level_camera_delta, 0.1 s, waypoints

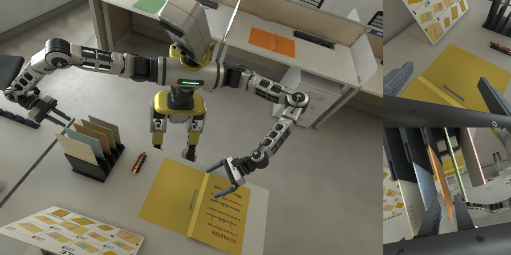R -411 829 560, 87 41 -28, 33 -7 94, 24. L 230 815 323, -75 60 -28, -17 23 96, 110. Base. Camera 1064, 14 80 58, 98 -17 0

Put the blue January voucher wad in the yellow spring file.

R501477442495498503500 L511513507488526484500 B500500500
